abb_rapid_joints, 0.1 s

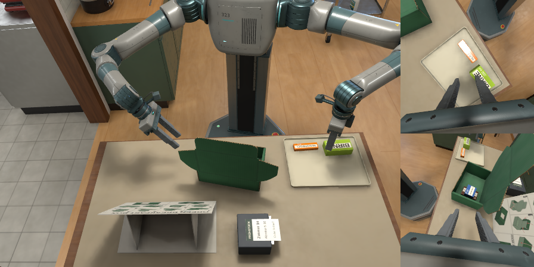R joints 76 45 -72 95 -75 73 -60, 634 -146 175, -2 58 -82, 96 23 14, 51. L joints 94 74 -100 119 -92 84 -59, 481 434 121, -1 0 -100, -97 22 1, 48. Torso joints 747. Base. Camera 1316 251 1138, -58 -25 -77, -28 96 -10
T_ROB_R: MoveAbsJ [75.6,45.0,-71.7,95.0,-74.6,73.4,-60.2], vmax, fine, tool0;
T_ROB_R: g_MoveTo 50.5;
T_ROB_L: MoveAbsJ [94.4,74.3,-100.4,118.7,-91.9,84.2,-58.5], vmax, fine, tool0;
T_ROB_L: g_MoveTo 47.6;
Set_torso [747.3];
Set_base [0.0,0.0,0.0];

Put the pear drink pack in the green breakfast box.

T_ROB_L: MoveAbsJ [93.9,75.9,-100.6,119.4,-92.4,83.8,-54.4], vmax, fine, tool0;
T_ROB_L: g_MoveTo 77.6;
Set_base [0.1,-0.1,0.0];
